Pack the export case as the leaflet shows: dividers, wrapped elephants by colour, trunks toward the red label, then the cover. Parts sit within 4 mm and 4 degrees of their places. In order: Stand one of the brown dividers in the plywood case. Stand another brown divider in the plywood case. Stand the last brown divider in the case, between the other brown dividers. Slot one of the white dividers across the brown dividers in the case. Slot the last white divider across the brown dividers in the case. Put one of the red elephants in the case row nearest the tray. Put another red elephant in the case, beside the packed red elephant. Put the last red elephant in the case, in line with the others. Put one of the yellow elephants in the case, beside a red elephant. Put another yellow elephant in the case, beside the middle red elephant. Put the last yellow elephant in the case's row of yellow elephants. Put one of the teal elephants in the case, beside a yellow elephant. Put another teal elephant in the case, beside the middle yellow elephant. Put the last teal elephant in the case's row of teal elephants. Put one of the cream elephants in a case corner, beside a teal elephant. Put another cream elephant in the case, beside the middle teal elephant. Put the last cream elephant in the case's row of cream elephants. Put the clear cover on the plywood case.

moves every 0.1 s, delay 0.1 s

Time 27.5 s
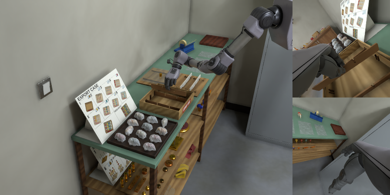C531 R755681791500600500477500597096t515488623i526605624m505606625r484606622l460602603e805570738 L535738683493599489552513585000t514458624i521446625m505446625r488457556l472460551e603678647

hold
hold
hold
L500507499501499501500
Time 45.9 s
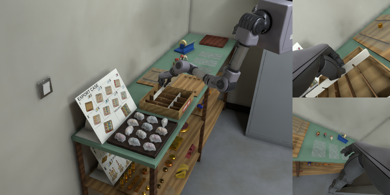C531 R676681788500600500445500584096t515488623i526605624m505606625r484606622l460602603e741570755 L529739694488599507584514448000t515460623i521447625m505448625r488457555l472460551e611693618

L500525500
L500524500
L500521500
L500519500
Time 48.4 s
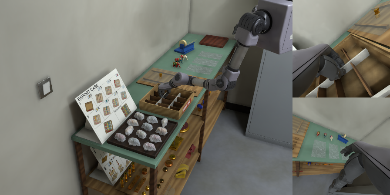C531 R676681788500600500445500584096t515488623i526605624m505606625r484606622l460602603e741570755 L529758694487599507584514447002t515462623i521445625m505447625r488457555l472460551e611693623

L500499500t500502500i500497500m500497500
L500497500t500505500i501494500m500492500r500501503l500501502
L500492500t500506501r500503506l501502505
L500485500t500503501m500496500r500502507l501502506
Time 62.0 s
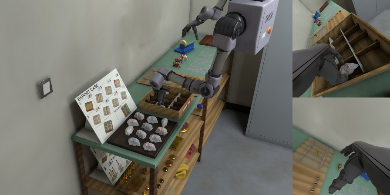C531 R581680778500600500420500559096t515488623i526605624m505606625r484606622l460602603e653570769 L523752661492599489466487407020t515478625i523429626m505457573r489460564l473462558e586694607

L513495493502498498500i499509500
L515499494503498498500t500495500i499505500
L513506495503497498500t500495500i499506500
L509511496503497497500t500495500
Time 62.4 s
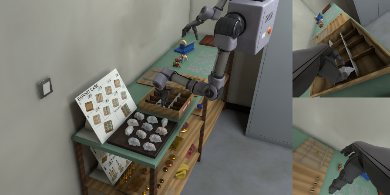C531 R581681777500600500420500559096t515488623i526605624m505606625r484606622l460602603e653570769 L529751658494600493469491405010t515472625i522437626m505457574r489460566l473462560e591695602

L504514498502498497500t500499500i500502500
L501513499502498499500t500495499i499506498m500500499l500500499
L500508500t500498500i500501500m500499500l500501500
hold
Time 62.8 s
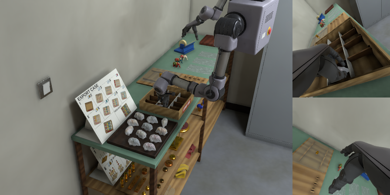C531 R581681777500600500420500559096t515488623i526605624m505606625r484606622l460602603e653570769 L530756658497600495472495404003t515467624i521442625m505457574r489460566l473462559e591695600

L499500501500500500500m500500501
Li500499500
L500500500
L500500499498502501500
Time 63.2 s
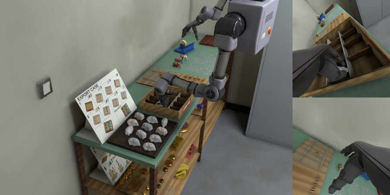C531 R581681777500600500420500559096t515488623i526605624m505606625r484606622l460602603e653570769 L530756658497600495472495404004t515467625i522440626m505456575r489460566l473463560e591695600

L499499499496504501500
L498499500497503501500
hold
hold
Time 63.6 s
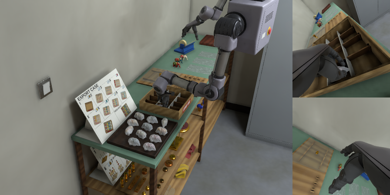C531 R581681777500600500420500559096t515488623i526605624m505606625r484606622l460602603e653570769 L529756657495600492468491406004t515467625i522440626m505456575r489460566l473463560e590695602

hold
L501498500
L502495500
L500489500
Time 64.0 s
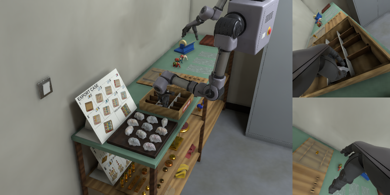C531 R581681777500600500420500559096t515488623i526605624m505606625r484606622l460602603e653570769 L530755657495600492468491406004t515467625i522440626m505456575r489460566l473463560e591695602

L497484502
L489487505
L483494507
L481498508
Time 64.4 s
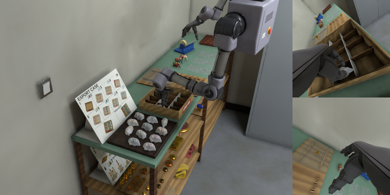C531 R581681777500600500420500559096t515488623i526605624m505606625r484606622l460602603e653570769 L526751659495600492468491406004t515467625i522440626m505456575r489460566l473463560e587695604

L484499507
L490500504
L497500501
hold
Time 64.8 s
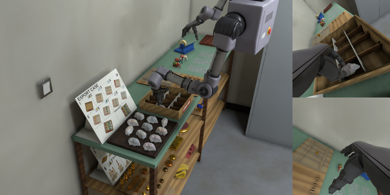C531 R581681777500600500420500559096t515488623i526605624m505606625r484606622l460602603e653570769 L521750661496600492468491406004t515467625i522440626m505456575r489460566l473463560e583694606

hold
hold
hold
L500491497
L499482491
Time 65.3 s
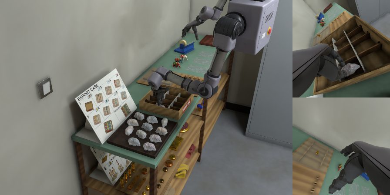C531 R581681777500600500420500559096t515488623i526605624m505606625r484606622l460602603e653570769 L521749661495600492468491406004t515467625i522440626m505456575r489460566l473463560e583694605

L496482474500499500500
L493486457501498499500t500501500i500499500
L492492443503497498500t500505500i500495500
L491497437505496498500t500508500i501492500
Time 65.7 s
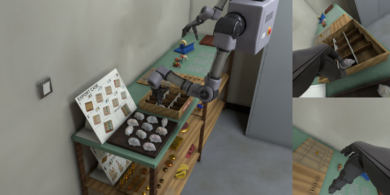C531 R581681777500600500419500559096t515488623i526605624m505606625r484606622l460602603e654570769 L519743645496600493471493405006t515469625i522438626m505456575r489460566l473463560e579691585

L492500436506495498500t500511500i501490500
L492500437506494498500t500510500i501491500
L491500435506494498500t500506500
L491500436506495498500
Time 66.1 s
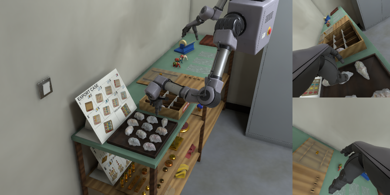C531 R581681777500600500419500559096t515488623i526605624m505606625r484606622l460602603e654570769 L515743618499600501478501402023t515480625i523427626m505456575r489460566l473463560e572673551

L491500436506495498500
L491500436506494498500
L491503442505495499500
L493506450504496499500
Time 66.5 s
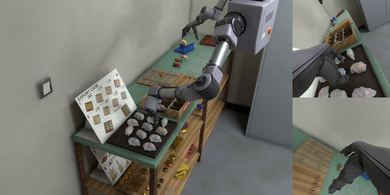C531 R581681777500600500420500559096t515488623i526605624m505606625r484606622l460602603e654570769 L511743592501600509485509402024t515481625i523426626m505456575r489460566l473463560e563650535

L496511466
L498515482501499499500
L500511495
L500504499
